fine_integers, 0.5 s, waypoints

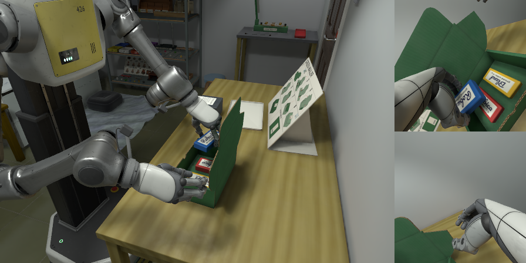R 654 -195 956, 29 82 -50, 94 -33 0, 30, tips 15 27 134, 25 74 136, 7 73 135, -11 44 71. L 582 68 892, 5 30 -95, -99 17 0, 50, tips 13 -14 134, 26 -80 136, 7 -80 135, -11 -47 60. Base. Camera 875 -633 1403, -37 76 -54, 90 44 0
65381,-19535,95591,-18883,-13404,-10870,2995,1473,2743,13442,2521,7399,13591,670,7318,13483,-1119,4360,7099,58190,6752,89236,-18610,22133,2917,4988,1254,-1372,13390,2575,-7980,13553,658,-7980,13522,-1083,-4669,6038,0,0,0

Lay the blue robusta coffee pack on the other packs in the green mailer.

65348,-19546,95608,-18879,-13418,-10868,3014,1482,2665,13350,2524,7444,13501,672,7332,13489,-1120,4359,7107,58694,1542,88324,-21061,19958,3425,3506,1335,-2757,13296,2539,-7265,13440,704,-7241,13333,-1081,-4676,6040,-4,-13,-7
